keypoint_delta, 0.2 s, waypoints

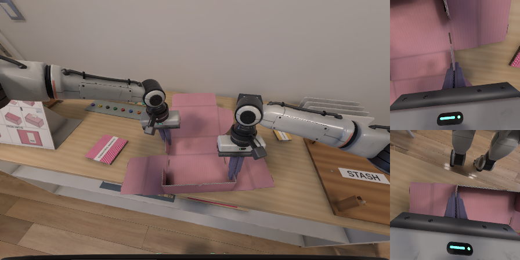R 134 487 213, 0 98 -22, -100 0 -1, 2. L -115 491 365, 2 100 9, -100 2 -4, 2. Base. Head 0 49. Camera 539, 0 75 66, 100 0 0

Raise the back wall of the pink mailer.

R498502510495500503504500503 L501498467500482569491483568 E499500
